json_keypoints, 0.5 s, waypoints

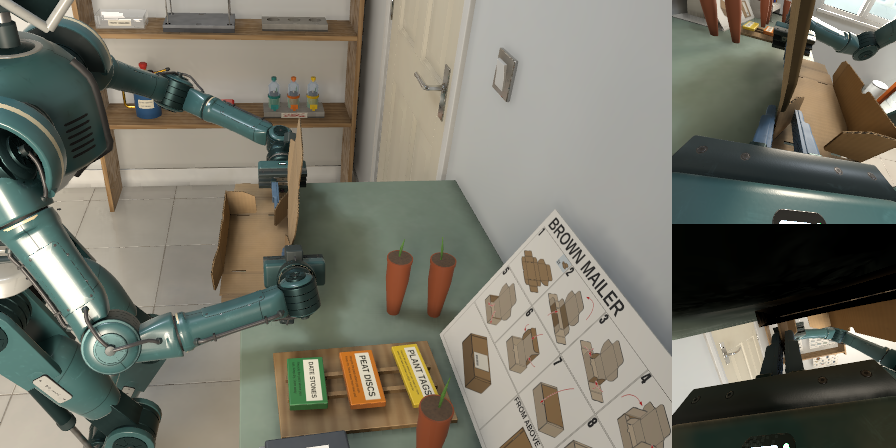R 488 -85 886, -1 95 -30, -100 -1 1, 5. L 491 94 887, 0 -95 -30, -100 0 1, 23. Base. Camera 412 -1056 1609, 14 82 -55, 99 -14 5
{"right": {"points": [489.4, -199.9, 921.5, 501.0, -85.3, 885.7, 475.6, -85.5, 885.8]}, "left": {"points": [491.0, 208.7, 923.0, 469.1, 94.3, 887.1, 512.5, 94.3, 886.8]}, "base": [0.0, 0.0, 0.000]}

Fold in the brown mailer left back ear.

{"right": {"points": [489.4, -199.7, 921.4, 498.0, -85.1, 885.4, 477.9, -85.3, 885.4]}, "left": {"points": [491.7, 203.9, 925.0, 481.0, 89.4, 889.0, 502.4, 89.5, 888.9]}}
